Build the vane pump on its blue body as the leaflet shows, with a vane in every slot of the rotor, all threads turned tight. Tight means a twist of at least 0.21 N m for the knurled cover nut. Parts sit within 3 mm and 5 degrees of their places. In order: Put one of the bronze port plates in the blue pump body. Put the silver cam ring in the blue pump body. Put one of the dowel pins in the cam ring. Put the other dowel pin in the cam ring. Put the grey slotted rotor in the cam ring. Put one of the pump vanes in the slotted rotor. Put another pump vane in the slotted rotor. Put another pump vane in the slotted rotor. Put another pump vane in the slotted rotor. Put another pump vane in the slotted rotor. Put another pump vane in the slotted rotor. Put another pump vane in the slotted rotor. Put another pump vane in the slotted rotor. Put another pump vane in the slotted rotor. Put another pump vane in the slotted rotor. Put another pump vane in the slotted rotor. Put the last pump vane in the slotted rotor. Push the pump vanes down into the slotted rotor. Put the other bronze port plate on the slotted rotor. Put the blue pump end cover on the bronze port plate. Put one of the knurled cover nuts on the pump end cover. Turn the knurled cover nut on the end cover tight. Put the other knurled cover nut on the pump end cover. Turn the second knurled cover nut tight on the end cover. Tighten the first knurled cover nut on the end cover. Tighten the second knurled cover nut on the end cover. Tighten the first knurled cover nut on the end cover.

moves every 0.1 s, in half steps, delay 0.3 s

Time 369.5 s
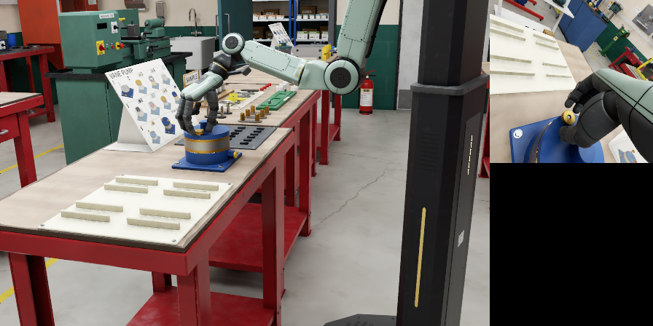C518 R470596631496600498412495453037t519528649i531584650m508584650r487548580e573557617

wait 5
Rt500501500
hold
hold
hold
Rt500501501
hold
hold
hold
hold
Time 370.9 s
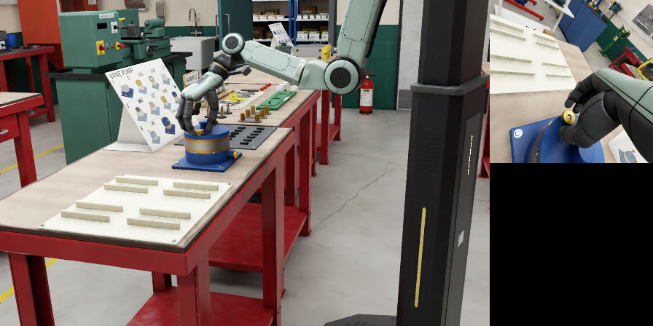C518 R470596631496600498412495453037t519528649i531584650m508584650r487548580e573557617

R498506498
Rt500499499
hold
hold
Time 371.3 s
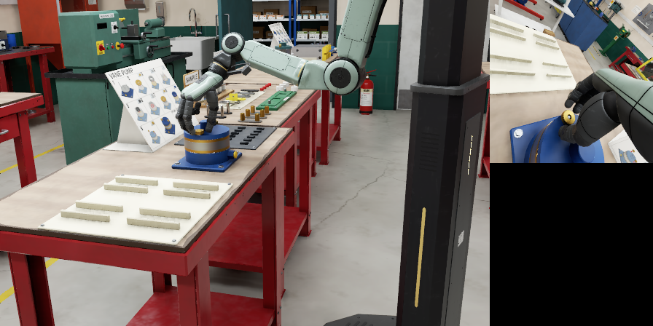C518 R470596631496600498412495453036t519529649i531584650m508584650r487548580e573557617

hold
hold
hold
Rt501500501
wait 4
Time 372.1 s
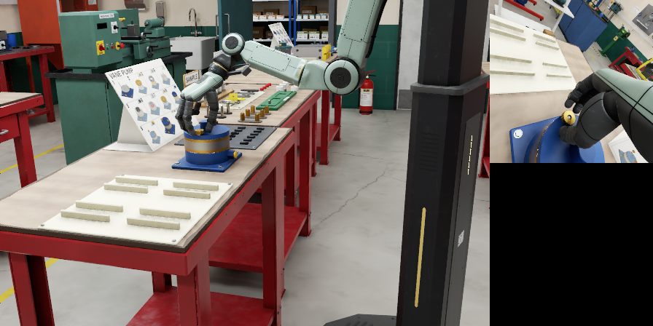C518 R470596631496600498412495453037t519528648i531584650m508584650r487548580e573557617

hold
Rt501500500
hold
Rt502500500
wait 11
Rt502499500
hold
hold
hold
hold
hold
hold
Rt501500501
hold
hold
hold
hold
hold
hold
Rt501499500
